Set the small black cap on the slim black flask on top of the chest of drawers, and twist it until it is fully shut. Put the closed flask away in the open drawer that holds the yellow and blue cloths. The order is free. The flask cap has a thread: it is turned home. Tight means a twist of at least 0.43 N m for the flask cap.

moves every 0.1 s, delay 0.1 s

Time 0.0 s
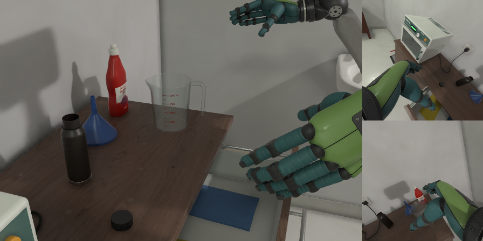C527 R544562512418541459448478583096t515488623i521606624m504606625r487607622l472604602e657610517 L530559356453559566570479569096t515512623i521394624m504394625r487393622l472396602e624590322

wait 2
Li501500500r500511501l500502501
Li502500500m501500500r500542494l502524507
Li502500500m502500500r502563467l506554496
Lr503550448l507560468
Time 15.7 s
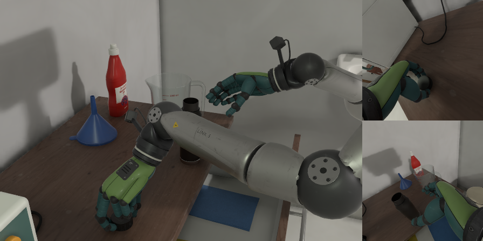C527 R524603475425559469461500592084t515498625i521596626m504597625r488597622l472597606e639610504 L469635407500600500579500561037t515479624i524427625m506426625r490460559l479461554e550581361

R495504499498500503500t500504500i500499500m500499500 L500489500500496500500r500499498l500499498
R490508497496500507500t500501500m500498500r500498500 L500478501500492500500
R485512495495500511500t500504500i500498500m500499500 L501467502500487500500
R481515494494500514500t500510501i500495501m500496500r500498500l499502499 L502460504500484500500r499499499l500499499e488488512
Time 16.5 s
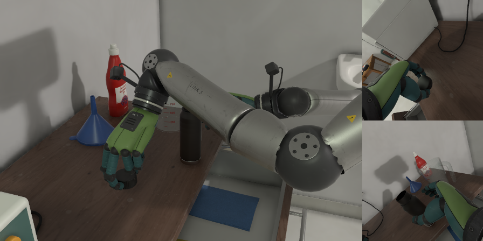C527 R511612470412529462461500592073t515505625i521592626m504593625r488593621l472593608e641611496 L473610414500600501553500585037t515479624i524427625m506427625r490458556l478459551e544575372

R484509494496500509500t500510500i500495500m500495500e491498489 L512483521500492500500e482469505
R483508492496500507500t500503500i500496500r500495500l500495501e484495496 L513482522500492499500e474447499
R480507490497500505500t500504500m500495500e477491501 L516479525500490499500e473436506
R478505491498500504500t500496500i500497500m500495500r500495500l500496501e473488503 L518477528500488499500e479438517
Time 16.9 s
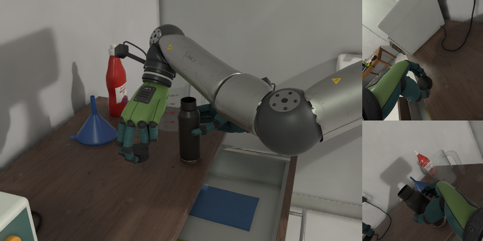C527 R504615467410518461461501592065t515509625i521589626m504589625r488590621l472590609e637610493 L478603423499600500544500590037t515479624i524427625m506427625r490457556l478458551e537563374

R481504493499500503500m500495500r500495500l500494500e475488504 L520474532500487499500e484441526
R486503494499500502500i500497500m500495500r500495500e482491500 L521473535500486499500e490446534
R490501496t500498500i500497500m500495500r500495500l500495500e491496490 L522474538500485499500e495453539
R493501497500500501500i500497500m500495500r500495500l500495500e498500485 L523478540500485499500e500461543
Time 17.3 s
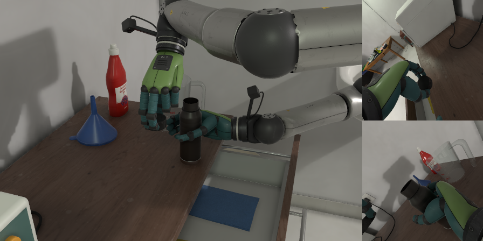C527 R496616464409513461461500592064t515506625i521586626m504583625r488584621l472583609e627606494 L488592437499600500525501597037t515479624i524427625m506427625r490457556l478458551e530538384

Rt500498500i500496500m500495500r500495500l500494500e501501490 L524487542501484499500e504472546
Ri500496500m500495500r500495500l500495500 L524495543501482499500e508483548
Rt500498500i500496500m500495500r500495500l500495500 L523500541500483499500e510492546
Ri500496500m500495500r500495500l500494500 L520502536500486500500e511497540
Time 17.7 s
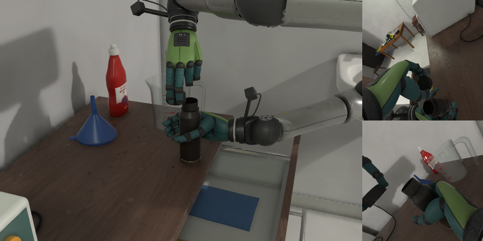C527 R495616464409512461461500592060t515504625i521582626m504576625r488577622l472576609e626606490 L498587456500600500500500600037t515479624i524427625m506427625r490457556l478458551e532525403

Ri500495500m500495500r500495500l500495500 L516504527500489500500e509499530
Rt500499500i500495500m500495500r500495500l500495500 L511503518500492500500e507500520
Ri500494500m500495500r500495500l501495500 L505501509
Rt500498500i500494500m500495500r500495500l501495500
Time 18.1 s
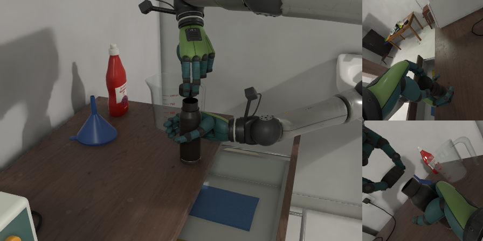C527 R495616464409512461461500592055t515503625i521575626m504569626r488570622l472569609e626606490 L505588466500600500485500599037t515479624i524427625m506427625r490457556l478458551e536524418

Ri500494500m500495500r500495500l500495500 L500501499501500500500
Ri500494500m500495500r500495500l500495500
Rt500498500i501493500m500495500r500495500l500495500 L500500500
Ri501493500m500494500r500495500l500501500
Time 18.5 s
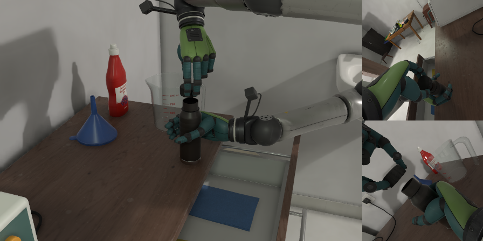C527 R495616464409512461461500592050t515501625i521568626m504564626r488565622l472564609e626606490 L505588466500600500484500599037t515479624i524427625m506427625r490457556l478458551e536524417

Rt500498500i500493500m500494500r500495500l500501500
Rt500498500i500493500m500494500r500495500
Ri500493500m500494500r500495500
Rt500498500i500493500m500494500r500495500
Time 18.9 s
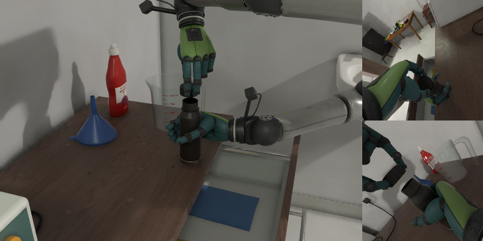C527 R495616464409512461461500592045t515498625i521559626m504556626r488558622l472564609e626606490 L505588466500600500485500599037t515479624i524427625m506427625r490457556l478458551e536524417

Rt501501500i500498499m500499499r500493500
Rt501516501i499492496m500498497l500499500
Rt502531500i499487493m500496496l500498500
Rt502536498i499485493m500493497
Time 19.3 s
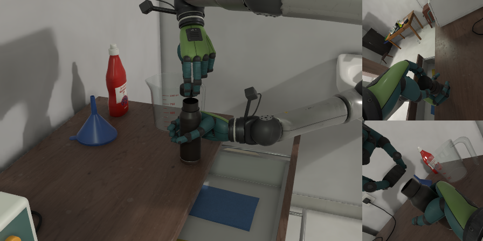C527 R495616464409512461461500592033t515505625i521553624m504552624r488551622l472564609e626606490 L505588466500600500485500599037t515479624i524427625m506427625r490457556l478458551e536524417

Rt501524498i499488495m500495498l501496499
Rt500526493i498479494m501489499r500496500l501494499
Ri498480494m501491499l501495499
hold
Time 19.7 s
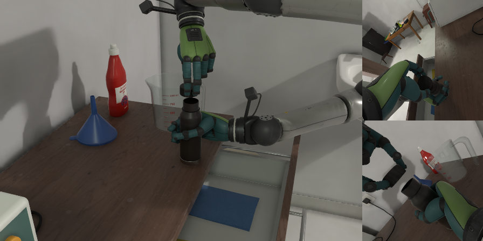C527 R495616464409512461461500592015t515519623i521555627m505542622r488549622l473561609e626606490 L505588466500600500485500599037t515479624i524427625m506427625r490457556l478458551e536524417

Rt502522496i497472488
Rt501522496r500496498
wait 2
Lt500487497i499506499
L501502499t500486497i499507499
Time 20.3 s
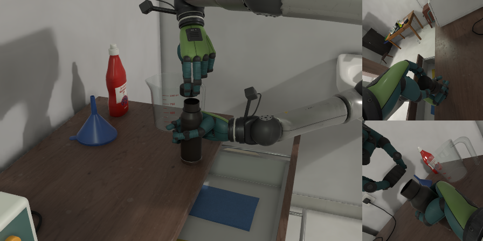C527 R495616464409512461461500592014t515518622i523555627m505538620r487545621l473559608e626606490 L505588466500600500485500599037t515479624i524427625m506427625r490457556l478458551e536524417

L502504499
L503505499m500507498
L504505499t501486497e500498500
L503505499e500496501
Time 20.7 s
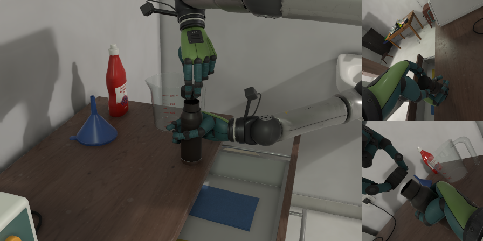C527 R495616464409512461461500592013t515518622i523555627m505538620r487545621l473559608e626606490 L506590466500600500484500599036t515478624i524427625m506427625r490457556l478458551e536525417

L501505500e501498502
Rt503523496i496473487r501498499 L500505500e501500502
L500505500e501501502
L500505500
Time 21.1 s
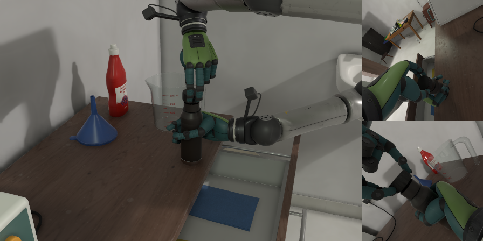C527 R495616464409512461461500592012t515518622i522553626m505538620r488545621l473559608e626606490 L506592466500600500485500599036t515478624i524427625m506427625r490457556l478458551e536524417

L500506500
L500506500
L500506500
Rt501522497i498478490r500498499l501498500 L500505500
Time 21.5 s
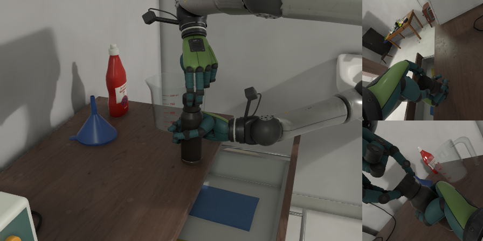C527 R495616464409512461461500592010t516519622i521549625m505538620r488545620l473559608e626606490 L506595466500600500485500599036t515478624i524427625m506427625r490457556l478458551e536526418

L500505500
L500506500
L500505500
L500500500
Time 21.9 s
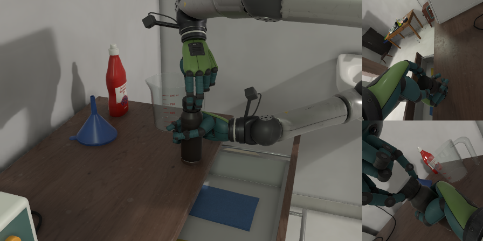C527 R495616464409512461461500592014t515518622i521555627m505538620r488544620l473558609e626606490 L506596466500600500484500599036t515478624i524427625m506427625r490457556l478458551e536527418

hold
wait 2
Rt500523497i497472487
L500500500
L500500500500504500500t502481495i498510498m501509498
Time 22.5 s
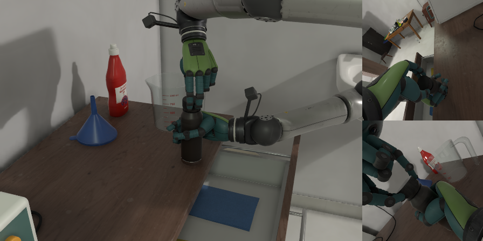C527 R495616464409512461461500592014t515517622i522554627m505538620r488544620l473558609e626606490 L506596466500600500485500599036t515478624i524427625m506427625r490457556l478458551e536526418

L500501500500521500500t504471491i498515497m500514496
L500501500500537500500t503467489i498517496m500516495
R500500500 L500501499500544499500i498518496
L500501499500545499500t503467488
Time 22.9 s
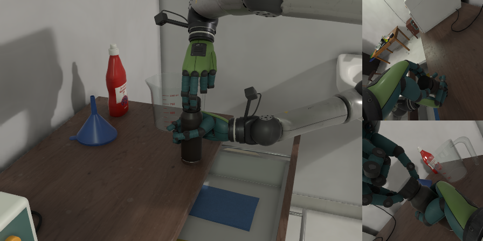C527 R495616464409512461461500592014t515517622i522553626m505538620r488544620l473558609e626606490 L506596466500600500531500595035t516478624i524428625m506428625r490457556l478458551e534522412

L500502500500545500500
L500502500500545500500
L500502500500545500500
L500501499500544500500
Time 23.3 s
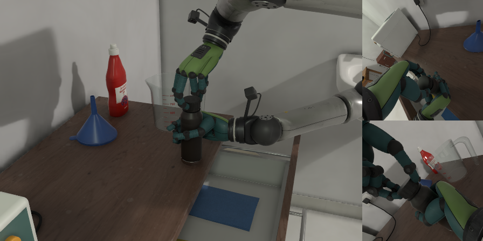C527 R495616464409512461461500592013t515517622i522553626m505538620r488544620l473558609e626606490 L506596466500600500585500553035t516477624i524428625m506427625r490457556l478458551e532517399

L500501500500545499500
L500501500500545499500
L500502500501545499500
Rt501524497i496472486 L500502500501545499500t501467488i498518495
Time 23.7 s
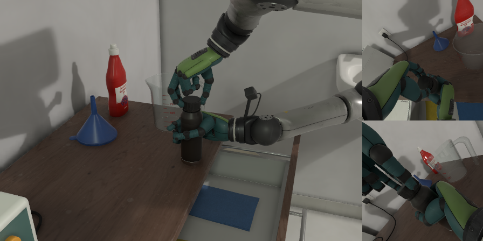C527 R495616464409512461461500592013t515517622i522553626m505538620r488544620l473558609e626606490 L506596466500600499600500496035t516477624i524427625m506427625r490457556l478458551e531515387

L500501500501545499500
L500501500501545499500
L500501499500546499500
L500501499500546499500
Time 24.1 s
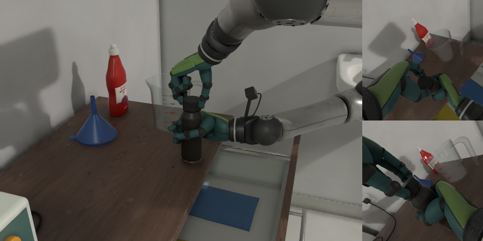C527 R495616464409512461461500592012t515517623i521551625m505538620r488544620l473558609e626606490 L506596466500600500575500434035t515477624i524428625m506427625r490457556l478458551e532516371

L502501502503539495500
L502500503504533491500
L502501502502537493500
L502502500500548499500
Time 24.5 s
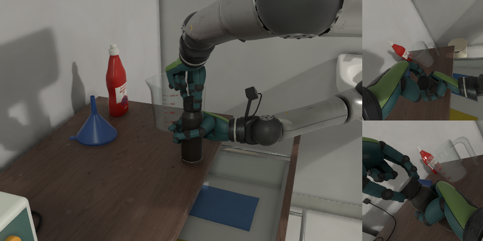C527 R495616464409511461461501592012t515517623i521551625m505538620r488544620l473558609e627606490 L507596466508600501520499402035t513478624i524429625m506427625r490457556l478458551e532523365

L500502499501559506500t506466488
L499502500502558506500
L500502501502551503500
L501502501500548500500
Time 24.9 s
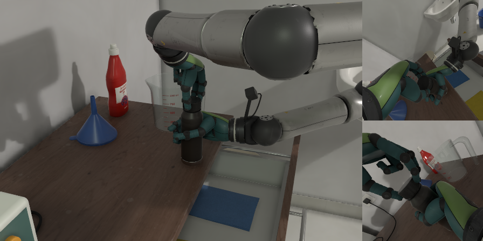C527 R495616464409512461461501592012t515517623i521551625m505538620r488544620l473558609e626606490 L506597466500600500450500414035t516478624i524429625m506428625r490457556l478458551e531533372

Rt501524497l501498499 L501502500499546500500
L500502501499539500500
L500502500498531500500
L501501500498527500500
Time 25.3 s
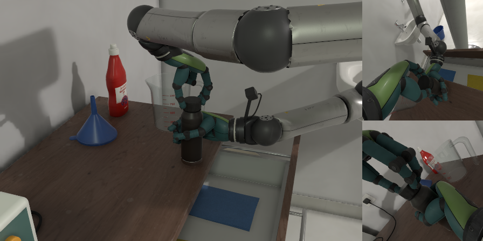C527 R495616464409512461461500592013t515517623i521551625m505538620r488544620l473558608e626606490 L506597466500600502409501458035t519478624i524428625m506429625r490457556l478458551e530538390

L501501499498526500500t497466488m500513496
L500502499498525500500
L500502499498525500500t492466488m501511496
L500501499499520501500
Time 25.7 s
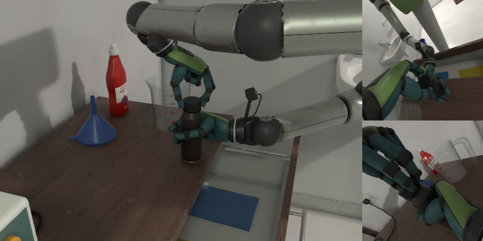C527 R495616464408512462462500592013t515517623i521551625m505538620r488544620l473558608e626606490 L506597466501600501400501498034t525478624i522428625m505430624r490457556l478458551e533538406

L500501499499514501500t488466488
L500501498498511500500t486466488
L500502499498511500500
L500501499499511501500t484466488
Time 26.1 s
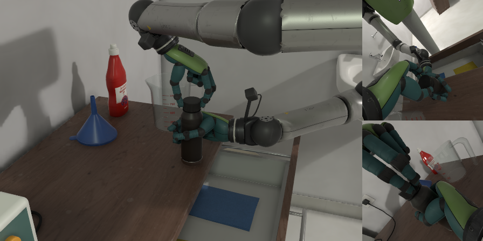C527 R495616464408512463462500593013t515517623i521551625m505538620r488544620l473558608e626606489 L506597466501600501401501512033t526477624i522427625m506431624r490457556l478458551e534538409

L500501498499510501500
R500500500500500500500 L500500500500499500500t482467487
hold
hold
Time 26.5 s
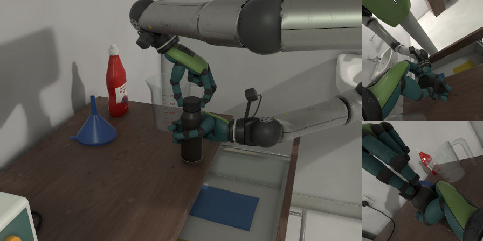C527 R495616464407511465465500594013t515517623i521551625m505538620r488544620l473558608e626606489 L506597466501600502401501514034t524477624i522427625m506429625r490457556l478458551e534538411

Lt483467487
hold
Lt490473491i500514497m501509497
Lt495491498i500505499m500503499
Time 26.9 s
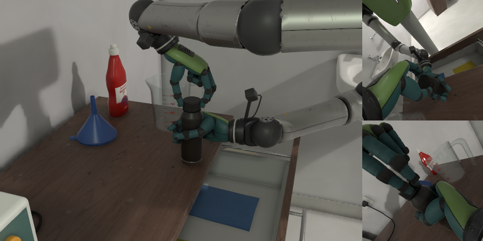C527 R495616464407511465464500593013t515517623i521551625m505538620r488544620l473558608e626606488 L506597466501600502401501514034t523477624i522427625m506429625r490457556l478458551e534538410

Lt500501500i500499500m500499500
Lt499502500i500499500m500499500
Lt498502500i500499500m500498500
Ri496473486l500499500 Lt498502500i500498500m500498500
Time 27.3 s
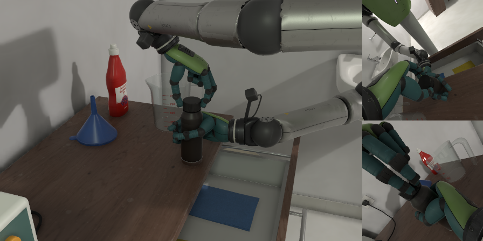C527 R495616464408511463463500593013t515517623i521551625m505538620r488544620l473558608e626606489 L506597466501600502401500515039t525480624i522425625m505428625r490457556l478458551e534538410

Lt497506500i500495500m500495500r500501501l500501501
Lt493506500i501495500r500500503l500500503
Lt493503500i501498500m501497500r500501504l501502505
Rt501524497l501498500 Lt494500500i501501500r500503505l500501503
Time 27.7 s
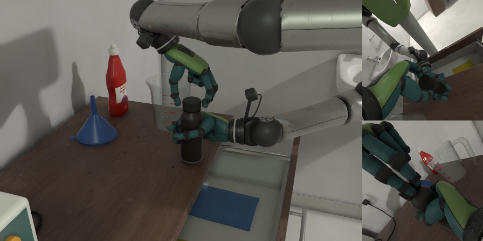C527 R495616464408511463463500593013t515517623i522552626m505538620r488544620l472558608e626606489 L506597466501600502401500516049t520485624i523420625m505423625r490457558l478459553e534538411

L500499500t497503500i501499500m501496500r500503504l501502504
L500494500t498508500i500493500m500490500r500502504
R501499500 L500487500t499508500i500492500r500500502l501501503
R507492498503498497500l501497499e505502510 L500474500r500500502
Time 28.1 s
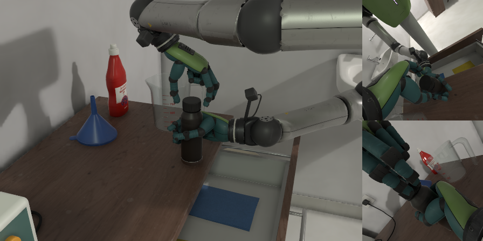C527 R495616464408512463463500593013t515517623i522551626m505538620r488544620l472558609e626606489 L506594466501600502401500516062t515492624i523414625m506414625r490461564l479461558e534537410

R514484495505495495500e507502523 L500463500
R521484492508492493500e508500532 L500458500r500499502
R525489490510490490500e508499534 L500463500500496499500
R526496489511488489500e506495536 L500478500500477499500l500500501
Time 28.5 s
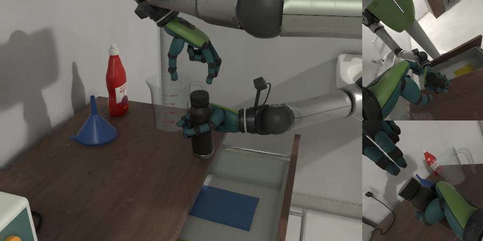C527 R504611460414526456453495588013t515517623i522551626m505538620r488544620l472557608e630606501 L506578466501600502401501514066t515494624i524413625m506413625r490460566l479461559e533529409

R526502489511488489500e504493534 L501493500499457500500e491500456
R525506489511488489500e503492529 L500501499499448499500e492503442
R525506489511488489500e501491526 L501501499500446499500e495503438
R525506490511489489500e498490524 L501501500501445499500e500502438
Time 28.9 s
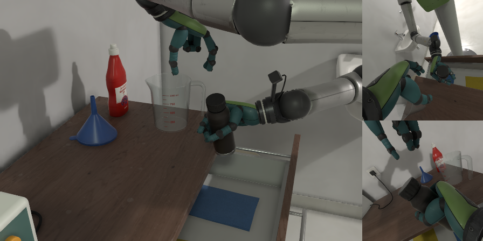C527 R516614455429547448437491577013t515517623i522551626m505538620r488544620l472557608e632603514 L506576466500600500416500445066t515494624i523413625m506413625r490460566l479461560e530529387

R524506490511489489500e496489522 L500501500501445499500e504498442
R524506490510488489500e497491517 L500501499501446500500e507492449
R523506489510489490500e498493512 L501501499501450500500e508484458
R523507489511489489500 L499501494504463501500e509485464
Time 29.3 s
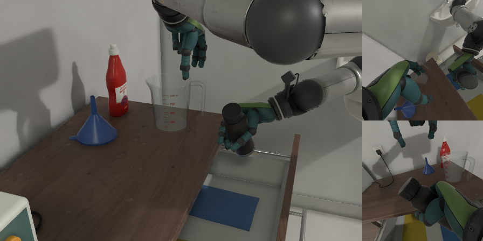C527 R526617451444563446425491566013t515517623i522551626m505538620r488544620l472557608e631600520 L506576466501600500473500404066t515494624i523413625m506413625r490460566l479461560e531527370

R522509490511489489500 L496501487507479503500t500501500i500499500m500499500e510493467
R518514492511488489500t502524497i496472485 L494501482509485505500
R514520492511488489500 L494501481509485506500
R508527494511489489500 L494501481509485506500t500501500
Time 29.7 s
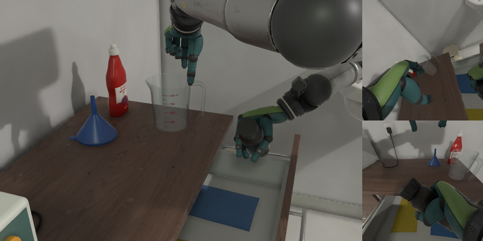C527 R535623447465579450414494551012t515517623i521550625m505538620r488544620l472557608e628596524 L504576461494599510507511401067t515494624i524412625m506412625r490460566l479461560e535523355

R504534496511489489500 L494501481509485506500t500501500i500499500m500499500
R501540497511489489500e484492495 L494500480509484506500
R499543497510490489500e483492491 L494500480509484505500t500501500i500499500
R496547498508491491500e486497487 L494501481509485505500
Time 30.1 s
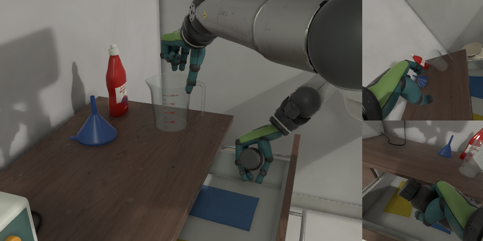C527 R538639445487591460407502536012t515517623i521549625m505538620r488544620l472557608e622593523 L501576452482596521528525407069t515495624i524411625m506411625r490460566l479461560e541524341

R493551501507494494500e491502483 L494501481509485506500t500501500i500499500m500499500
R490552503504497497500e495506481 L494501481509485506500t500501500
R488549504e497507479 L494501481509485506500t500502500i500499500m500498500
R486544505500500500500 L494501481509484506500t500501500
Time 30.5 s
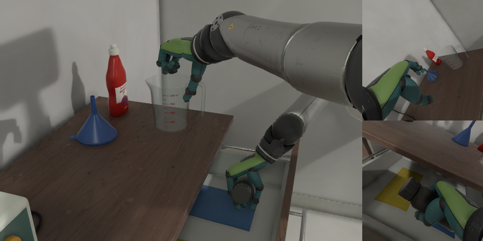C527 R534665446497594466404507528012t515517623i521549625m505538620r488544620l472557608e617594514 L497576443467590529547542422071t515496624i524410625m506410625r490460566l479461560e549531329

R486536504 L494500482509484506500t500501500i500499500
R488528504 L493500482509485506500
R490520503 L493501481509485506500t500501500i500499500
R492514503 L494501483509485506500
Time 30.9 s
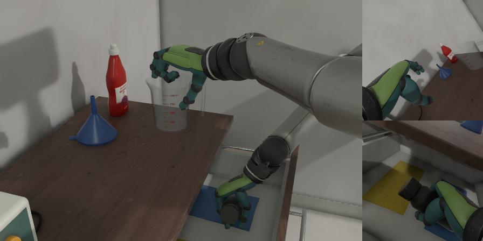C527 R529677448498594466404508528012t515517623i521549625m505538620r488544620l472557608e616596507 L494576436454583531558554439073t515497624i524409625m506409625r490460566l479461560e554536325

R495510502 L495500485508487506500
R496508502 L496500488506489504500
R497505500 L497500491504493503500
R499503500 L498500496502496502500
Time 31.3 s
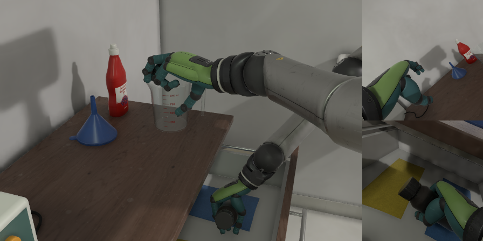C527 R526682448497594466404507528012t515517623i521549625m505538620r488544620l472557608e614596501 L491576429443576530563565458074t515498624i524409625m506409625r490460566l479461560e557540322

R500501500
hold
R500499500501500500500
hold
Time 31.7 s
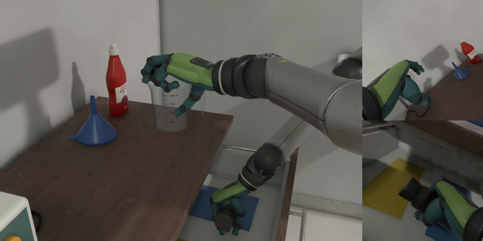C527 R526682449497594466404507528012t515517623i521549625m505538620r488544620l472557608e614596501 L491576429442575530564566459074t515498624i524409625m506409625r490460566l479461560e557540322

hold
R500500500t500519498i497479489
Rt500507500i499491497r500499500l501499500
Rt500499500i500501500r500501500l500501500
Ri500501500m500502500l500501500
Rt500499499i499499498m500503500r500502500l500502500 L500500499
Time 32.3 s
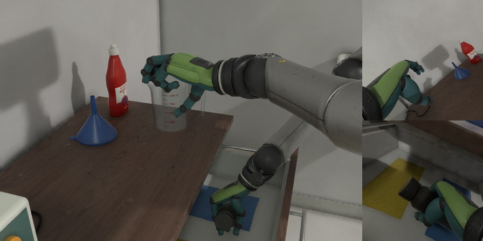C527 R526682449497594467404507528016t515515623i522553626m505538620r488545620l472559609e614596501 L491576429442575530564565459074t515498624i524409625m506409625r490460566l479461560e557540322

Rt500498500i500500499m499503501r500502500l500502500
Rt499496500i500504499m499507501r499508501l500505500
Rt499493501i500515500m498521504r499516501l500512500
Rt500488501i501529499m498531504r499529501l500517500
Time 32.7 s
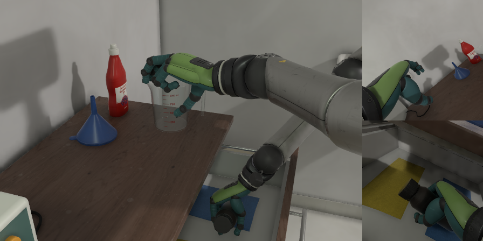C527 R526682449497594467404507528022t515512623i522554625m504542621r487549621l472562609e614596501 L491576429442575530564565459074t515498624i524409625m506409625r490460566l479461560e557540322

Rt500485501i499528499m500538502r500528501l499520501
Ri499518500m501532498r501519500l501516500
Rt500496501i499506501m502517499r501511500
Rt500502500i500500501m501502500
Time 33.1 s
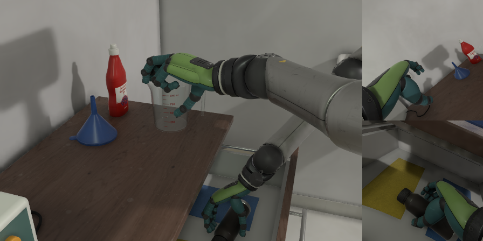C527 R526682448497594467404507528074t515496624i521585624m503585625r487580622l471585610e614596501 L491576429442575530564565459074t515498624i524409625m506409625r490460566l479461560e557540322

Rt500505500m500496501
Rt500505500m500496501
Rt500505500
Rt500505500
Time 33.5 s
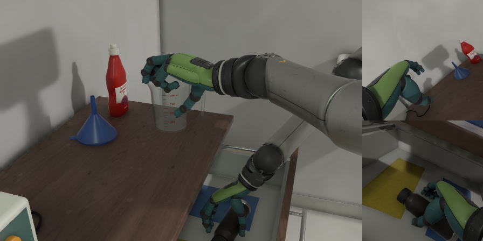C527 R526682449497594467404507528071t515500624i521585625m504586625r487585622l473588609e614596501 L491576429442575530564565459074t515498624i524409625m506409625r490460566l479461560e557540322

Rt500505500
Rt500504500
Rt500503500
R500499500t500499500i500503500m500503500r500504500l500501500
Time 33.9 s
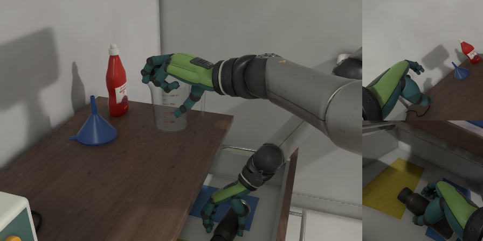C527 R526682449497594467404507528066t515505624i521585625m504586625r487585622l473588609e614596501 L491576429442575530564565459074t515498624i524409625m506409625r490460566l479461560e557540322

R502493499t500495500i500506500m500506500r500507500l500503499
R505485498m500505500
R510477496t500498500e503497521
R515469494
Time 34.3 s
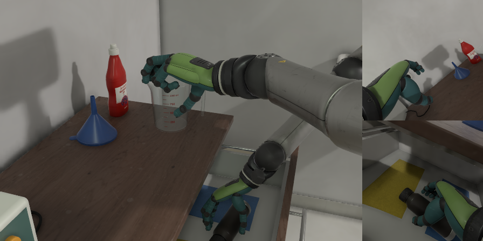C527 R528679448497594467404507528074t515502624i521590625m504591625r487591622l473590608e615596504 L491576429442575530564565459074t515498624i524409625m506409625r490460566l479461560e557540322

R518460493t500501500
R518454493
R515451494e500490522
R512449496500499500500e496487520
